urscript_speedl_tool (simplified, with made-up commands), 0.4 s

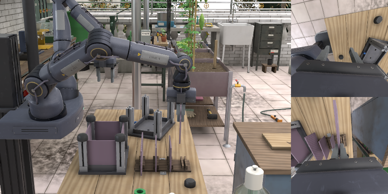R 139 489 1313, 0 100 0, 99 0 -11, 4. L -212 466 1841, 0 100 0, 97 0 -26, 66. Base. Camera 673, 0 29 96, 100 0 0

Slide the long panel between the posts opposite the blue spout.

right: speedl(in_tool([0.214, -0.063, -0.064, 0.00, 0.00, 0.20]), a=5)
right: rq_move(255)
left: speedl(in_tool([0.001, 0.000, 0.000, 0.00, 0.00, 0.00]), a=5)
left: rq_move(103)
set_base([0.000, 0.000, 0.000])
